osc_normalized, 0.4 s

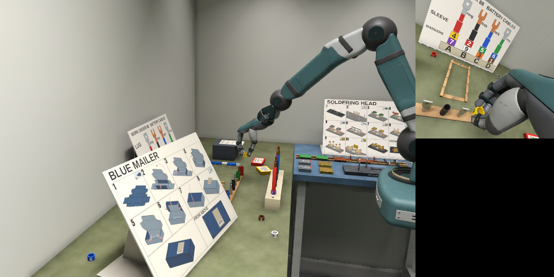R 606 -53 965, 4 10 -99, 96 -27 1, 10, tips 15 32 124, 24 58 125, 6 57 125. Base. Camera 216 1156 1339, 40 -88 -25, -91 -41 0

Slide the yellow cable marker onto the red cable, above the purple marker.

[-0.451, 0.319, 0.161, 0.006, -0.004, 0.143, 1.00, 0.000, 0.000, 0.000, 0.000, 0.000, 0.000, 0.000, 0.000, 0.000, 0.000, 0.000, 0.000]
